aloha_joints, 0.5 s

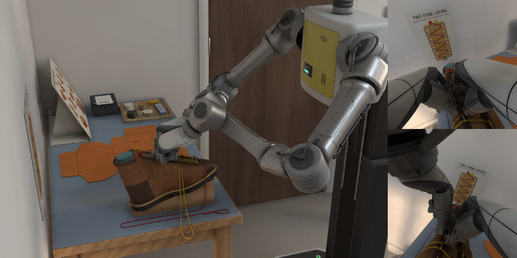R joints 38 27 -60 107 -6 -67 85, 654 12 190, 33 31 -89, 94 -1 35, 0, tips 18 43 122, 19 59 124, 7 48 70, -11 46 61. L joints 44 35 -58 110 23 -69 83, 654 30 188, 3 -36 -93, -100 -1 -3, 0, tips 19 -45 122, 20 -57 123, 7 -47 71, -11 -45 63. Torso joints 831. Base. Camera 941 1406 935, -24 -88 -41, -96 27 -2
[0.771, 0.610, -1.004, 1.916, 0.401, -1.206, 1.451, 0.00, 0.019, -0.045, 0.122, 0.020, -0.057, 0.123, 0.007, -0.047, 0.071, -0.011, -0.045, 0.063, 0.662, 0.467, -1.053, 1.872, -0.111, -1.164, 1.484, 0.00, 0.018, 0.043, 0.122, 0.019, 0.059, 0.124, 0.007, 0.048, 0.070, -0.011, 0.046, 0.061, 0.831, 0.000, 0.000, 0.000]

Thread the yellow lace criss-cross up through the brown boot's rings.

[0.771, 0.609, -1.004, 1.915, 0.401, -1.207, 1.451, 0.00, 0.020, -0.055, 0.119, 0.022, -0.049, 0.119, 0.007, -0.048, 0.068, -0.011, -0.046, 0.060, 0.662, 0.467, -1.053, 1.871, -0.111, -1.163, 1.484, 0.04, 0.017, 0.037, 0.122, 0.018, 0.066, 0.124, 0.006, 0.048, 0.076, -0.011, 0.043, 0.069, 0.831, 0.000, 0.000, 0.000]
